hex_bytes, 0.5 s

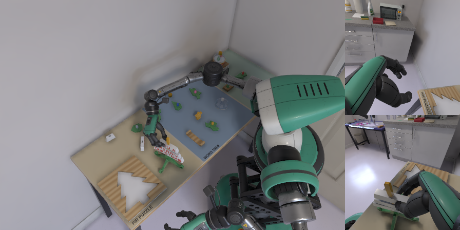R -40 1083 712, 53 77 -34, -54 0 -84, 11, tips 15 32 124, 23 58 125, 6 58 125, -10 43 56, -22 42 51. L 7 952 313, -55 70 45, 63 0 78, 40, tips 15 -19 124, 24 -74 125, 7 -74 125, -10 -40 66, -21 -39 60. Base. Camera 1235, 0 78 63, 100 0 0

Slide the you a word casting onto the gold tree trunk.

79B801871800800800FFF800800800800800800800800800800800800800800800800800800800800800967800800800800800800800800800800800800800800800800800800
